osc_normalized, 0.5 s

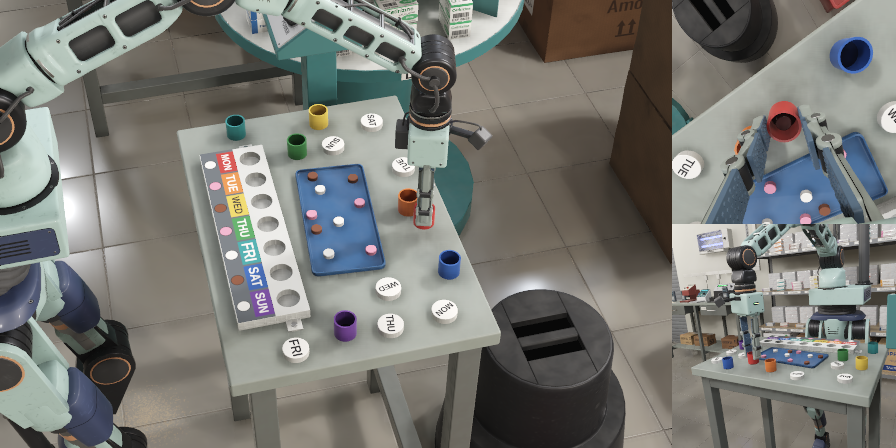R 663 -74 63, 0 -1 -100, -35 -94 1, 34. Camera 226 -1313 1329, 16 69 -71, 97 -24 -1

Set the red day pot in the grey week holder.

[-0.390, 0.363, 0.182, 0.187, 0.202, 0.000, 0.59]
